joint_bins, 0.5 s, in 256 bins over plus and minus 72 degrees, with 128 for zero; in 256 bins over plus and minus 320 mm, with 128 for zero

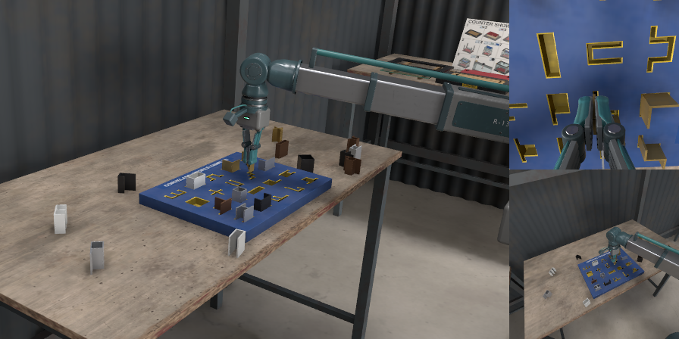R joints -21 95 150 150 1 -95 -67, 755 274 940, 0 1 -100, 100 -4 0, 2. Torso joints 607. Base. Camera -9 1518 1465, 48 -80 -36, -84 -54 6

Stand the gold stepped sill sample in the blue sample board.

128 127 128 128 128 129 127 0 128 128 128 128
